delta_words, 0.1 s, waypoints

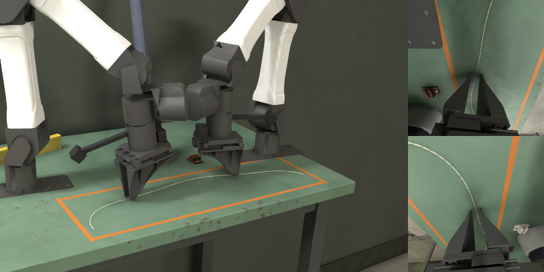R -120 473 981, 13 99 11, -63 -1 77, 18. L 98 473 1131, 2 100 2, 30 1 -95, 18. Camera 1305, 2 33 94, 100 -6 0

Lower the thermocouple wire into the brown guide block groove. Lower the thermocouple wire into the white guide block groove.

R right 2 near 1 tipaway 0 close 18 L near 2 tipaway 0 close 17
